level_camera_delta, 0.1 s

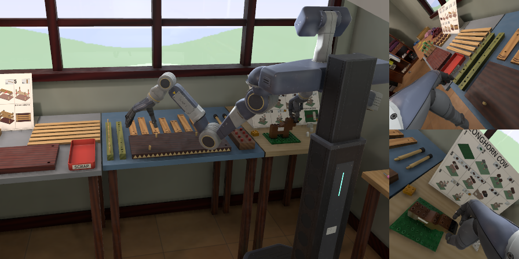R 529 690 1804, 2 100 -9, -20 9 98, 24, tips 14 20 124, 15 74 125, 6 43 72, -10 41 62, -22 40 55. L -210 637 1531, 0 100 0, 99 0 -13, 96, tips 15 12 123, 21 -106 124, 4 -106 125, -13 -107 122, -28 -104 102. Base. Camera 804, 1 39 92, 100 -3 0

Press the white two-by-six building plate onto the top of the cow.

R500478500500500500501t500500500i500499500m500501502r500500502l500500501 L500500500 B500500500
